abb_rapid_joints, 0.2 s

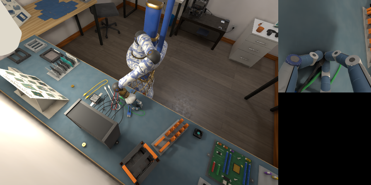R joints -45 72 -57 96 102 94 -86, 523 235 17, -8 73 -68, 82 44 37, 8, tips 0 -12 146, 8 5 144, -10 9 146. Torso joints 516. Base. Camera 951 373 953, -49 -18 -85, -44 89 7
MoveAbsJ [-44.6,72.1,-56.8,96.4,102.3,94.3,-85.8], vmax, fine, tool0;
g_MoveTo 7.7;
Set_thumb [0.0,-12.4,145.7];
Set_index [8.1,4.5,144.5];
Set_middle [-10.3,9.2,146.3];
Set_torso [515.5];
Set_base [0.0,0.0,0.0];

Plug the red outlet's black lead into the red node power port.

MoveAbsJ [-44.7,72.2,-56.7,96.4,102.4,94.1,-85.9], vmax, fine, tool0;
g_MoveTo 0.0;
Set_thumb [0.0,-6.3,142.7];
Set_index [2.1,1.6,141.5];
Set_middle [-2.3,1.2,141.3];
